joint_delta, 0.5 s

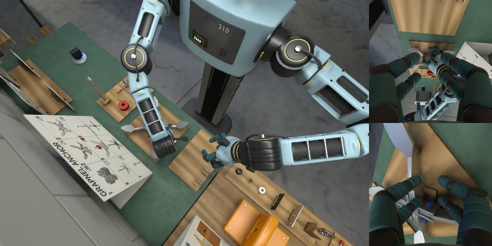R joints 68 -10 -105 50 -90 97 -159, 383 5 29, -35 -35 -87, 64 59 -50, 23, tips 19 -21 131, 19 19 131, -19 20 131, -19 -21 131. L joints 64 85 -65 129 -73 71 44, 370 217 238, 3 -46 -89, 100 7 0, 30, tips 18 23 131, 19 -23 131, -19 -24 131, -19 23 131. Torso joints 760. Base. Camera 560 231 843, -31 -22 -92, -63 77 3

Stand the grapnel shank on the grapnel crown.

R610644568762526519706505t500498500i500503500m500502500r500499500 L501499500501499500503500i500500500m500500500r500500500 B500500500
